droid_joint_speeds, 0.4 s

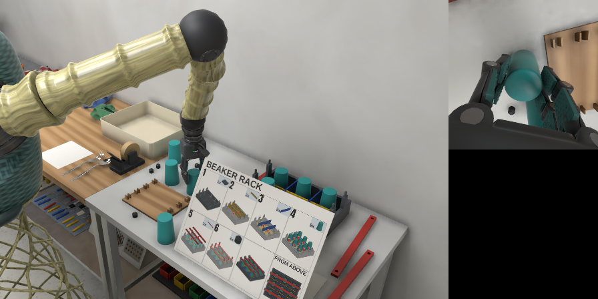R joints 117 27 31 114 -80 -41 -5, 652 -160 71, 0 0 -100, -96 29 0, 48. Torso joints 775. Camera -37 -1252 926, 52 69 -50, 81 -59 2

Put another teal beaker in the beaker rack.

[0.09, 0.03, 0.01, 0.03, 0.08, -0.05, -0.07, 0.66, 0.000]
